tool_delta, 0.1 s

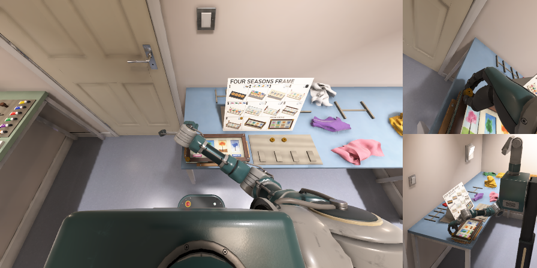R -75 661 346, -2 100 0, 6 0 100, 16, tips 15 33 124, 23 62 125, 7 65 126, -10 43 56, -22 42 51. Base. Head 0 62. Camera 1496, 0 88 47, 100 0 0

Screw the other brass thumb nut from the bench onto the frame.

R501500498499498528485t502512496i500497499m499491497r500500500l500500500 B500500500
